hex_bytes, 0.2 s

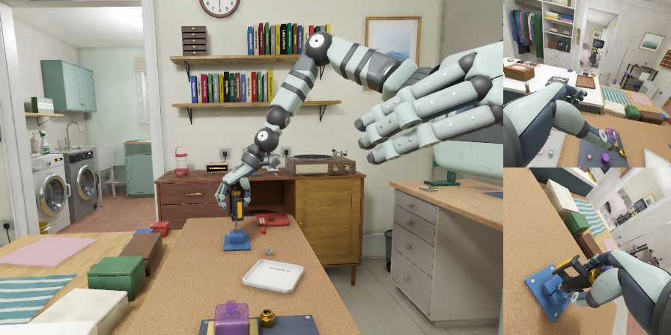R -51 226 835, -1 100 0, -97 -1 -25, 44, tips 13 11 104, 20 67 105, 6 68 105, -8 34 56. L 132 8 256, -42 48 77, 89 4 46, 81, tips 13 10 103, 18 -89 104, 3 -89 105, -11 -90 102. Base. Camera 338, 0 14 99, 100 2 0

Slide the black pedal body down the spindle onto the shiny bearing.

7F97FE78880080080084E80283A7FD7FF7EF8038007F98007FF8027F2800800800800800800000800800800800800800800800800800800800800800800
